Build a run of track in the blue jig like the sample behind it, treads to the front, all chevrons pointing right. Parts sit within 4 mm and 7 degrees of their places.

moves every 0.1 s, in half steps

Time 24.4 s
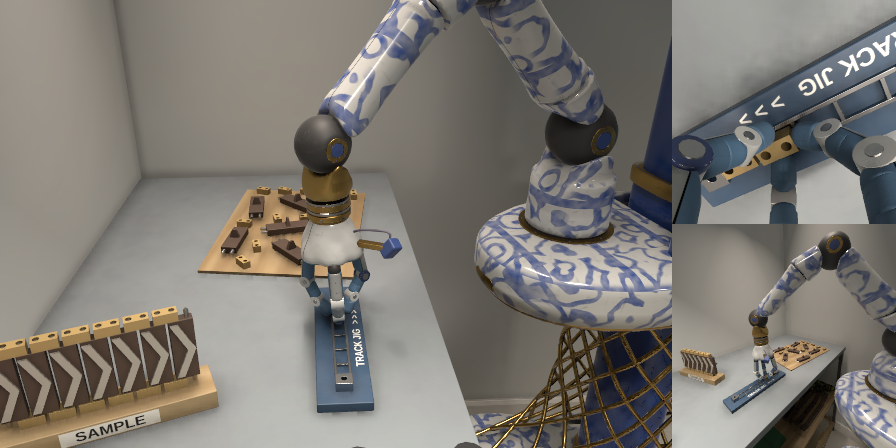C526 R501623433506600500417505445016t500484648i513507647m486508647e551511468

Rt500499499i502501499m498501500
Rt500498499m497502500
Rt500494499i505503500m494503500
Rt500492500i506504501m494504500
Rt500495500
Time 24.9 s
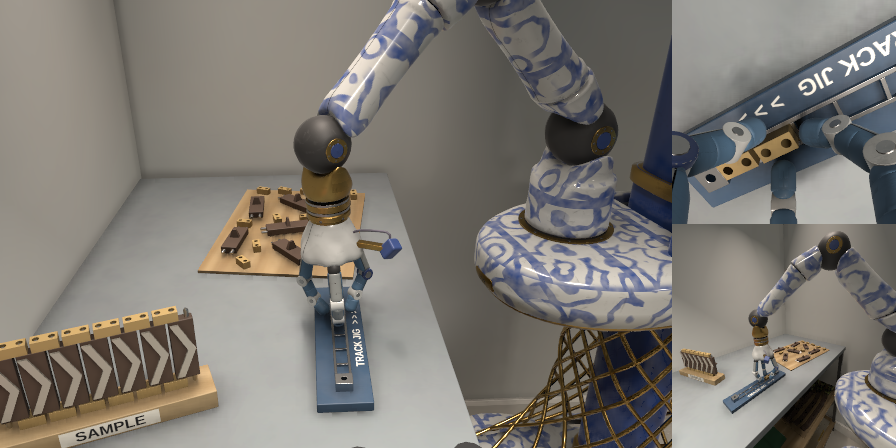C526 R501623433506600500417505445029t500477647i519511646m480511647e551511468

hold
hold
hold
R497486503500498500500
R489472512500496500500
R468466533500486502500
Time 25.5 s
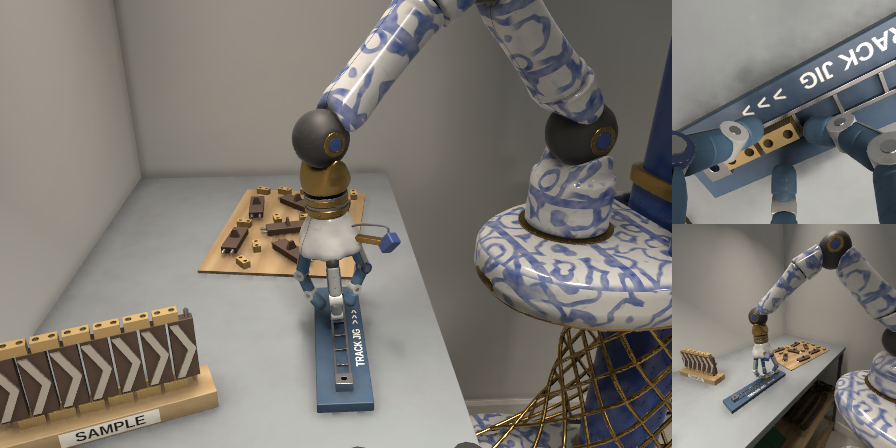C526 R500621434506600500418505444032t500476647i520512647m479512647e552510469

R446470557498476501500
R429478574498470501500
R423484583499468504500
R423486585499466504500
R423486585499466504500
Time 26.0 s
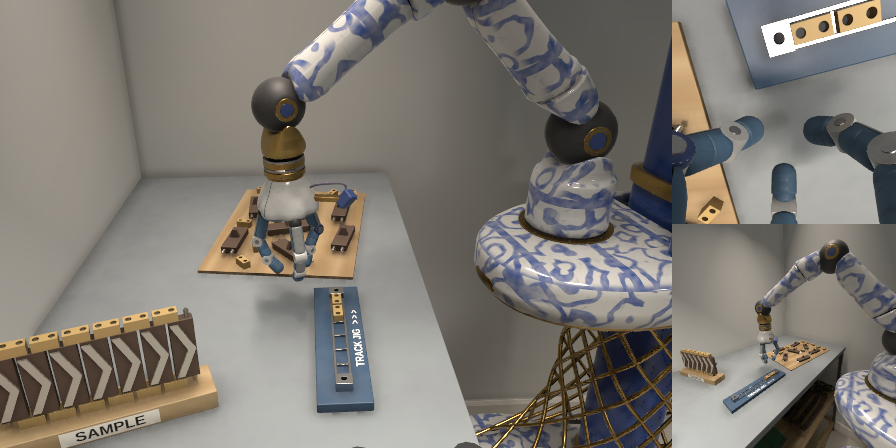C526 R483615454504600500436503424032t500476647i520512647m479512647e546512479

R421488584499466504500
R421490582499468504500
R429496576499470504500
R439504566499474504500
R461516542501482504500
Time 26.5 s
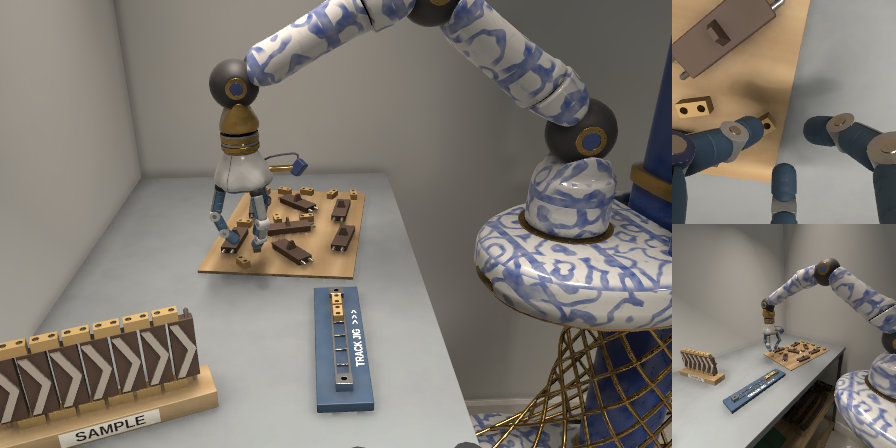C526 R463613474502600499460500408032t500476647i520512647m479512647e537521490

R481526520
R495518503
R500506500
R502500500
hold
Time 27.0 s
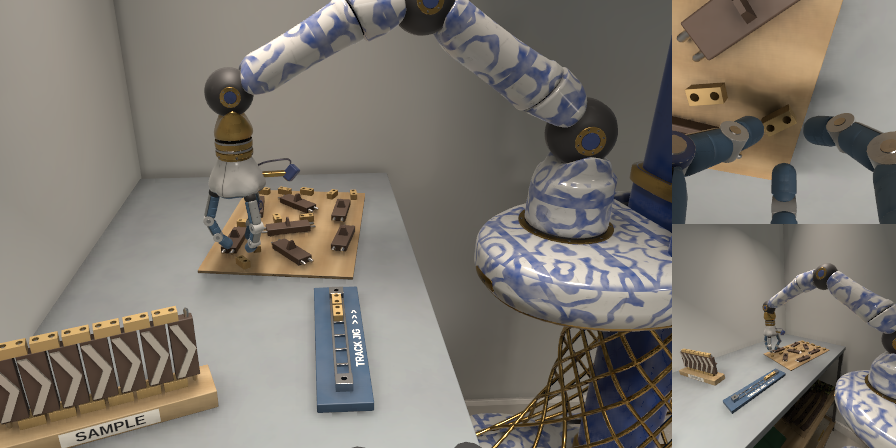C526 R461617477500600500463500407032t500476647i520512647m479512647e535524491

R500502500
R500512500
R500526500
R500534500
R502536500
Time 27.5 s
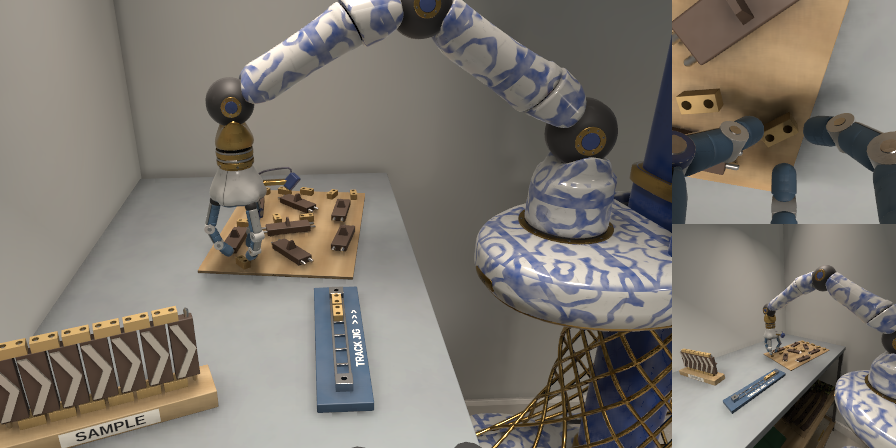C526 R461621477500600500463500407032t500476647i520512647m479512647e534526491

R500528500500500502500
R500518498
hold
R502502500
hold
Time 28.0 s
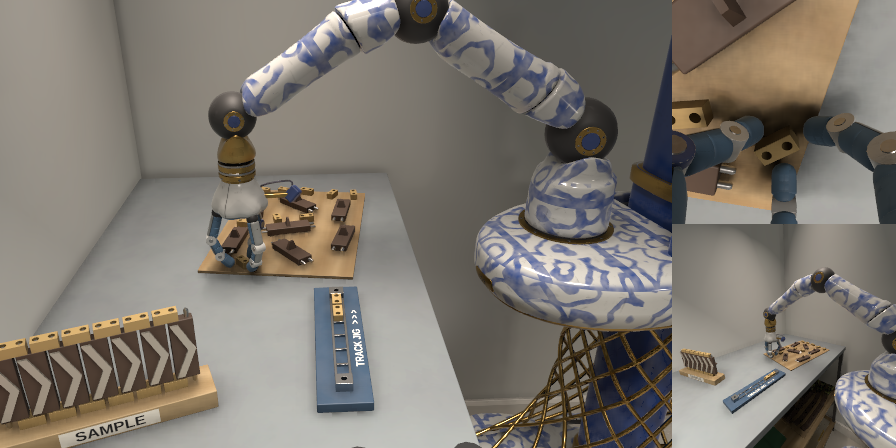C526 R461626477500600500463500407032t500476647i520512647m479512647e533527491

R500500500t500505500i495497500m505497500
hold
Rt500505500i495497500m505497500
Rt500505500i495497500m505497500
Rt500505500i495497500m505497500
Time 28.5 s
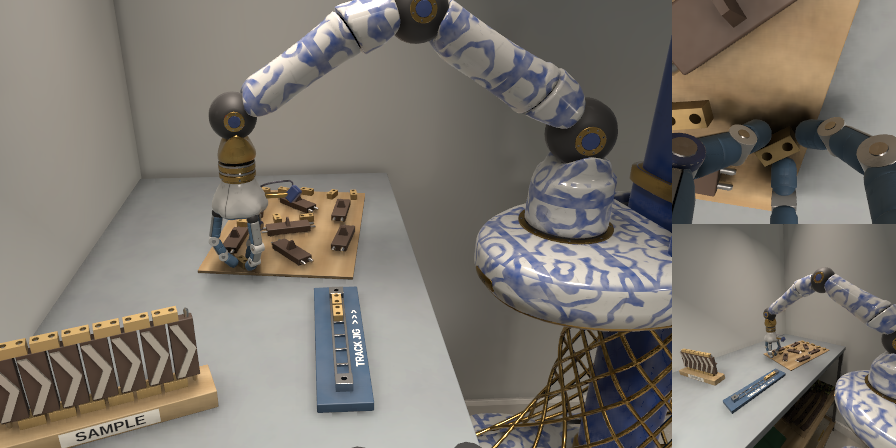C526 R461626477500600500463500407019t500482647i515508647m484509647e533527491

Rt500505500i495497500m505497500
Rt500501500i498499499m502499499
Rt500504497i494497496m506496496
Ri494496496m507496496
Rt500505498i495497497
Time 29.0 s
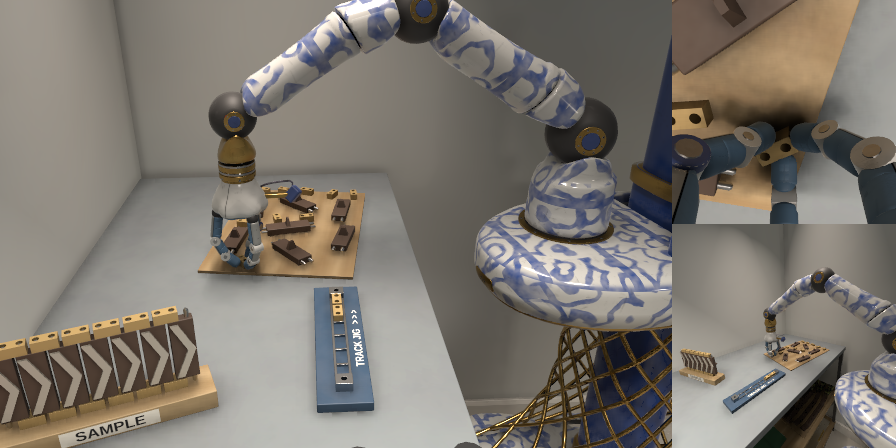C526 R461626477500600500463500407013t500485646i512507646m487508647e533527491

Rm505497497
hold
Rm505496497
R500492498
R503476497
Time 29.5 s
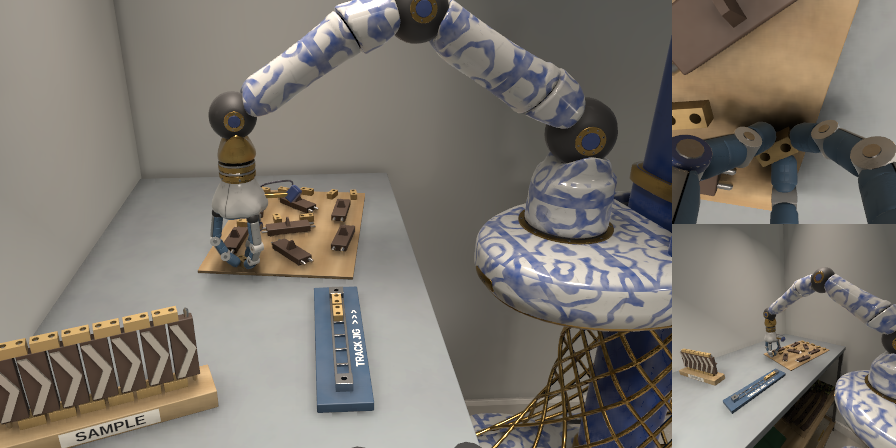C526 R461625477500600500463500407013t500485647i512507646m487508646e533527491

R517466479499506498500
R540462452499516496500
R560468426499526494500
R572476410497530493500
R576486405497532493500
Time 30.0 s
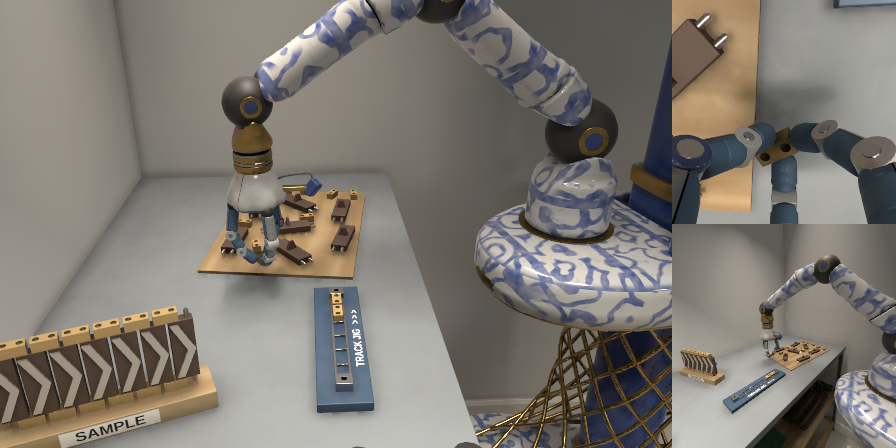C526 R473617462503600499448500414013t500485647i512507646m487508646e540518484

R578490403500534492500
R578492403500532490500
R578492403498532491500
R578496405498532491500
R575502409500530492500
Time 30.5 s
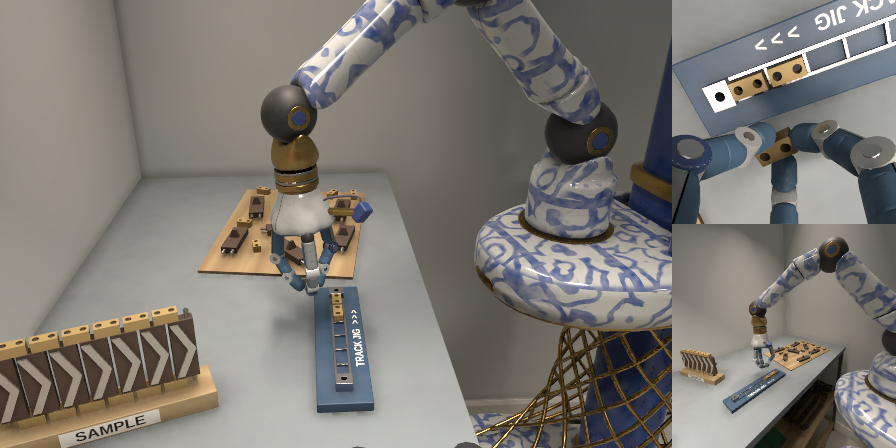C526 R493615436508600496425504434013t500485647i512507646m487508646e549511473

R558512427500524492500t500505498m504495498
R535522455499516494500
R517522481
R505512495500502500500
Ri497498498m505496497
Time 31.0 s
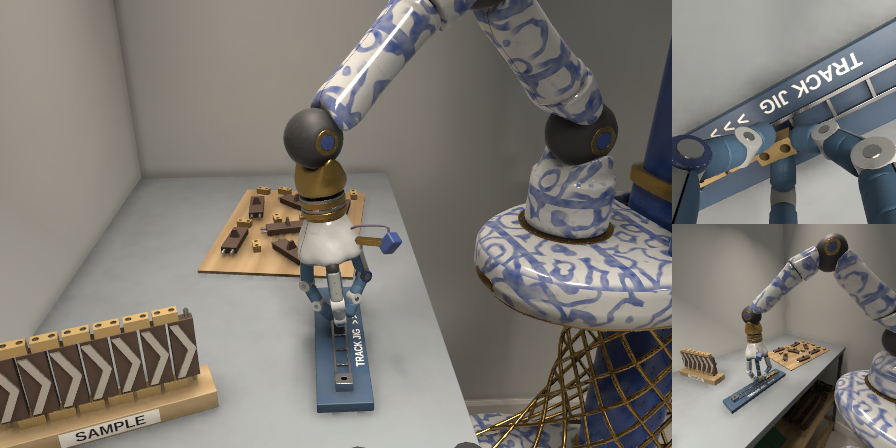C526 R502619425512599495417507444013t500485647i511507646m486507647e550512467

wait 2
R500498500
hold
R500498500
R500498500
hold
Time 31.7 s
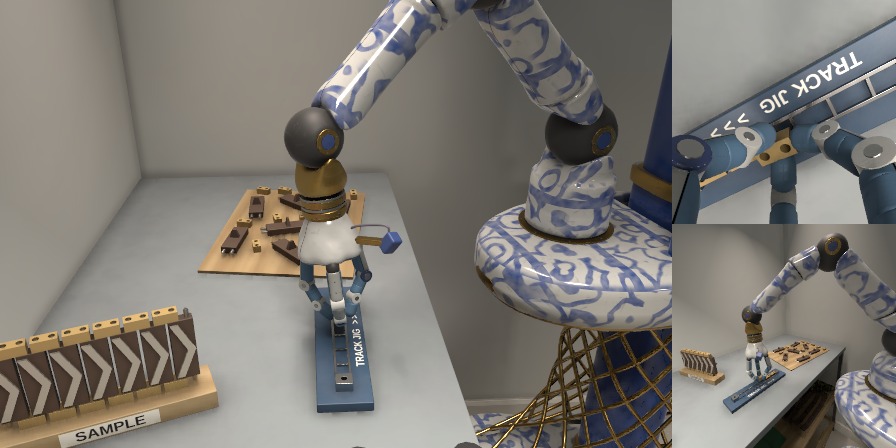C526 R502619425511599495417507444013t500485647i512507646m487507647e551512467

Rt500505497i497497499
hold
hold
R498504500505498497500
R498508500508498494500
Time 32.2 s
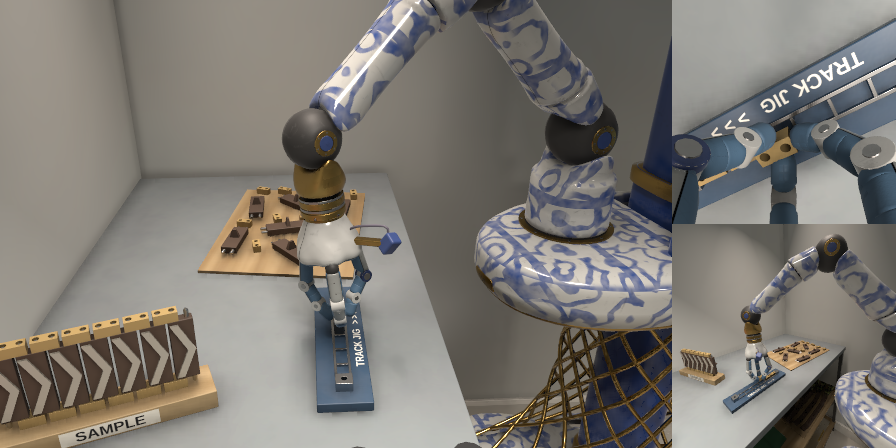C526 R502619425513599497418509444013t500485646i512506646m487507646e550513466

R498512500508498494500
R500514500
R500514500
R500510500
R498504501
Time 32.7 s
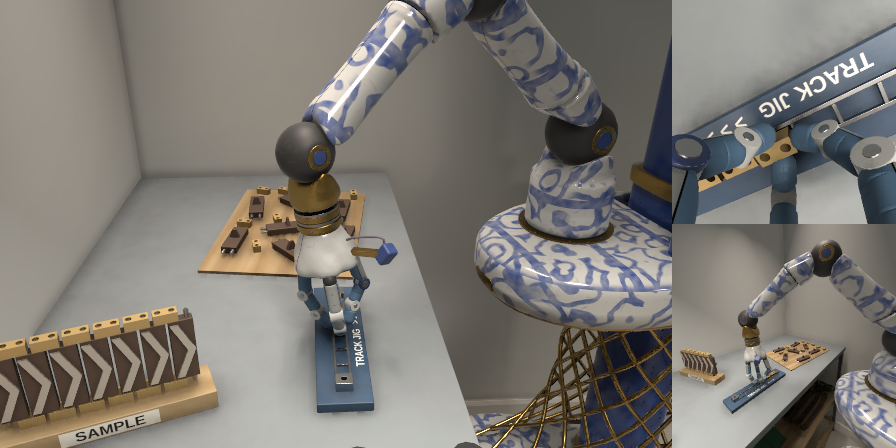C526 R502623425515599500418513443013t500485646i512506646m487507646e548516464

R498500501502500500500
R500502500505500505500
R502504499506500512500
R502502499504500509500
R502500500
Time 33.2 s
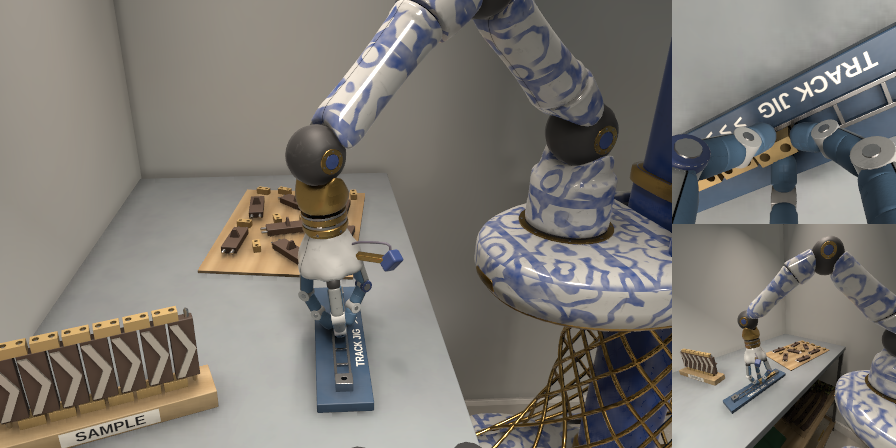C526 R502623425510599503418510444013t500485646i512506646m487507646e550515462

hold
hold
hold
hold
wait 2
R500502502
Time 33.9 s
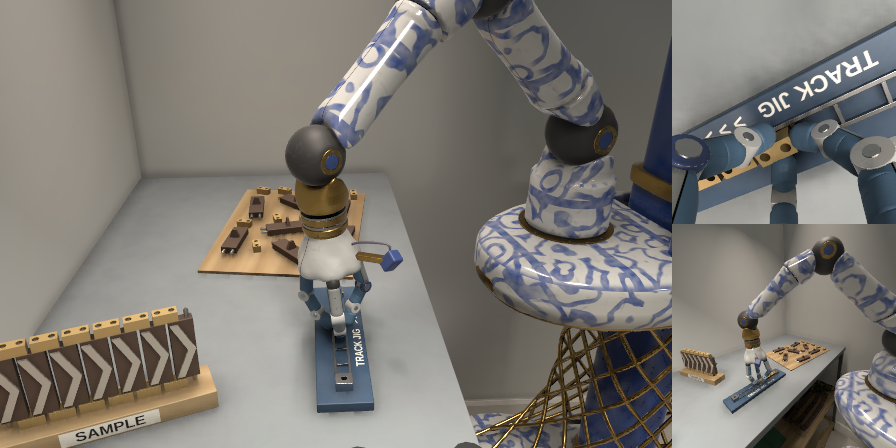C526 R502623425510599503418510444013t500485646i512506646m487507646e550515462

hold
hold
R500500500t500504499i498499499m503496499
Rt500501500i499500500m501499500
Rt500499500i501500500m499500500
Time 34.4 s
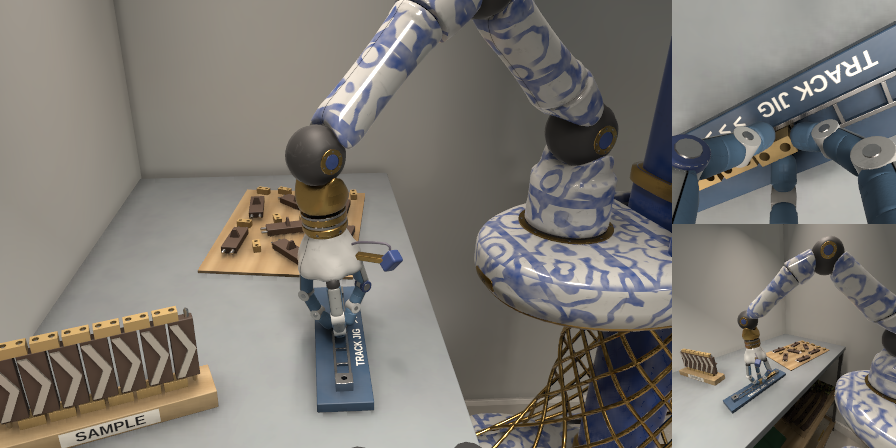C526 R502623425510599503418510444014t500484647i512507647m487507647e550515462

Ri501501500m499501500
Rt500499500i502501500m498501500
Rt500498500i502502500m497502500
Rt500494499i506504500m494503500
Rt500493500i507504500m492505500
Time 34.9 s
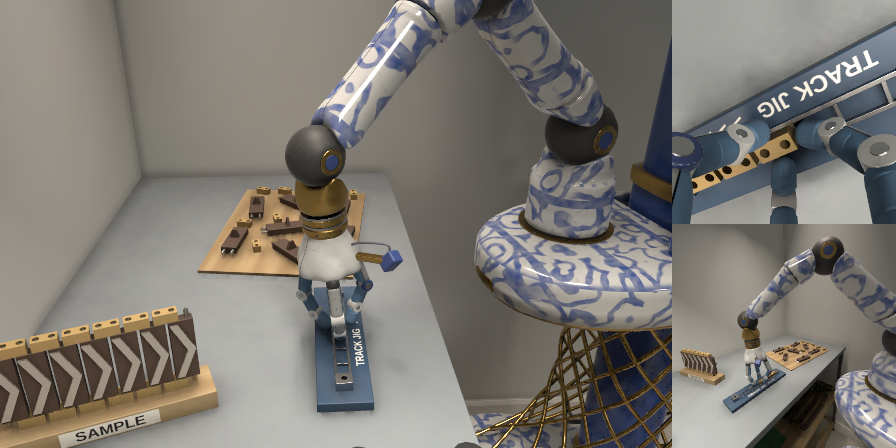C526 R502623425510599503418510444024t500479646i517509647m483510646e549515462

Rt500496500m495503500
hold
Ri501501500
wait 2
R501484504500498500500
R500468516500496500500
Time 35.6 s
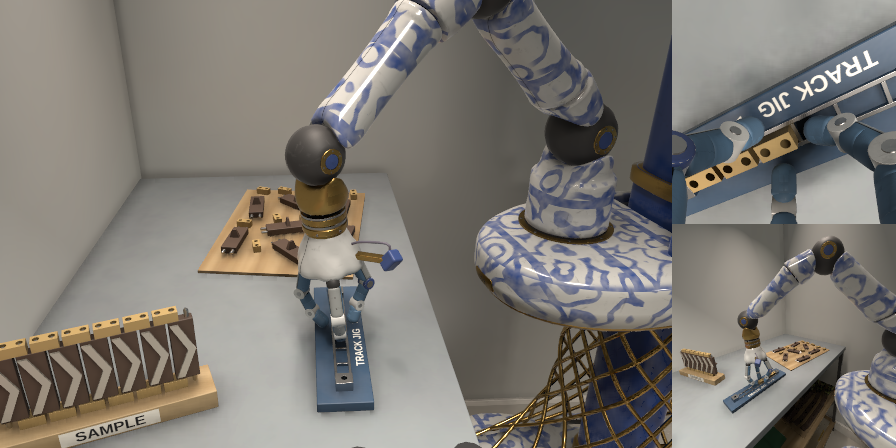C526 R502622426510599503418510443032t500476646i521512647m479512646e550514463

R503456548498490501500
R503456583498482501500
R506468606498476501500
R506484616498472501500
R505492618498472501500
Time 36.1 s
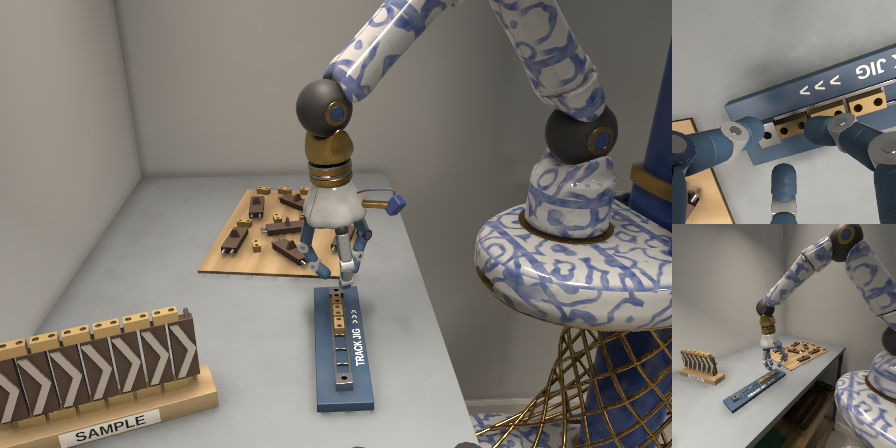C526 R503614447507600502429507430032t500476646i521512647m479512646e557504476

R507496621498472500500
R507496621498472500500
R505496620500472502500
R507496621500472502500
R507498621500472502500
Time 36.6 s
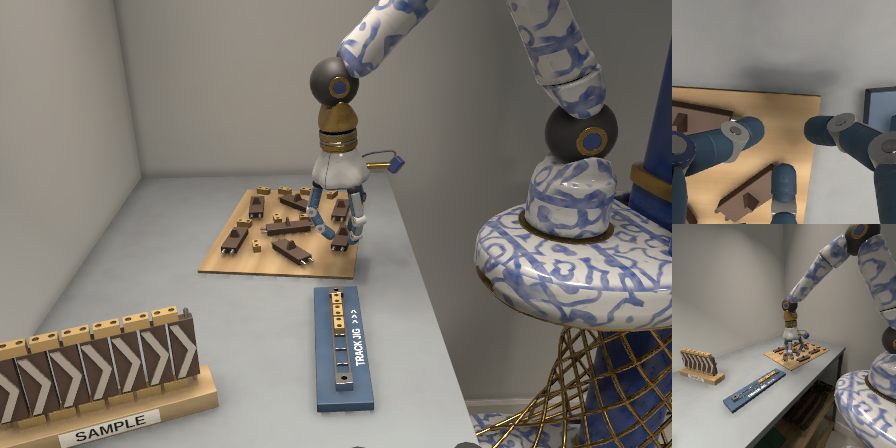C526 R505613480506600502449504414032t500476646i521512647m479512646e564499490

R505498620500472502500
R505498620500472502500
R505496620500472502500
R507496621500472502500
R507496621500472502500
